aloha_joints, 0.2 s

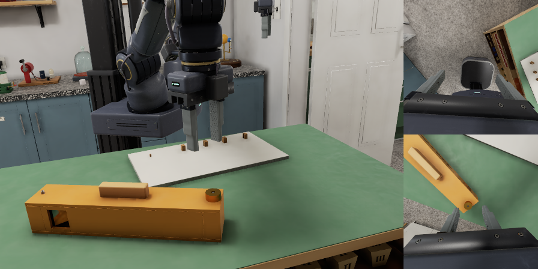R joints 28 42 -47 49 21 81 147, 403 -663 171, 0 0 -100, 49 87 0, 49. L joints -27 18 -3 89 -18 82 28, 428 124 292, 0 0 -100, 0 -100 0, 110. Torso joints 470. Base. Camera 560 -1198 379, -27 90 -34, 96 27 -5
[-0.466, 0.309, -0.053, 1.555, -0.306, 1.429, 0.480, 1.00, 0.495, 0.725, -0.829, 0.848, 0.360, 1.417, 2.559, 0.44, 0.470, 0.000, 0.000, 0.000]

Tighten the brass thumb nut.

[-0.466, 0.310, -0.053, 1.554, -0.306, 1.430, 0.481, 1.00, 0.362, 0.588, -0.880, 1.031, 0.285, 1.382, 2.563, 0.74, 0.470, 0.000, 0.000, 0.000]
